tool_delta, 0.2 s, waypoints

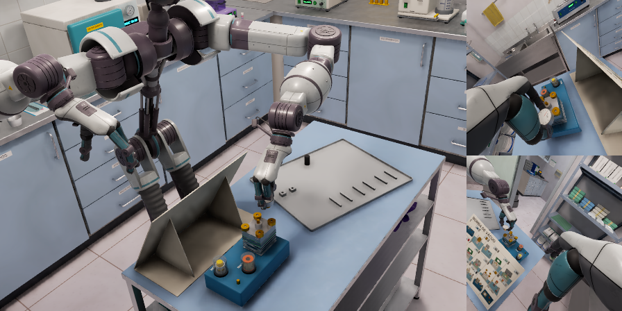R -362 611 1003, 0 100 1, 93 0 -37, 119, tips 21 -14 152, 30 130 154, 6 130 155. L 27 879 1150, -2 100 0, 41 0 91, 20, tips 21 -30 153, 22 -85 155, 9 -55 79. Base. Camera 1075, -5 53 85, 100 8 0

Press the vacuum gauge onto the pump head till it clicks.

R500500500500500500500t500500500i500500500m500500500 L502457496501499495485t501484496i502516496m500500500 B500500500
